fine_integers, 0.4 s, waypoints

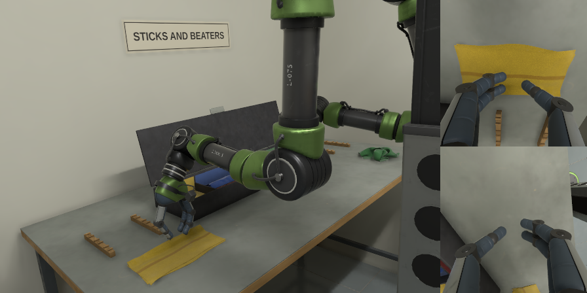R 366 -191 902, 0 0 -100, -97 25 0, 24, tips 0 -21 146, 12 20 146, -12 20 147. L 437 284 868, 0 0 -100, 0 100 0, 25, tips 0 22 145, 12 -20 146, -12 -20 146. Base. Camera -286 758 1295, 72 -65 -24, -68 -73 -8
36648,-19144,90161,19184,-24868,38,2381,0,-2097,14562,1152,1972,14632,-1151,2015,14677,43677,28425,86798,16,-31395,67,2496,0,2173,14514,1151,-2034,14644,-1151,-2030,14617,0,0,0

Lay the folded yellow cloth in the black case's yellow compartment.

36646,-19085,90176,19183,-24867,41,2362,0,-2132,14564,1152,2019,14633,-1151,2089,14700,43723,32301,86854,13,-31409,11,2487,0,2195,14500,1151,-2115,14697,-1152,-2080,14623,-1,-3029,-1
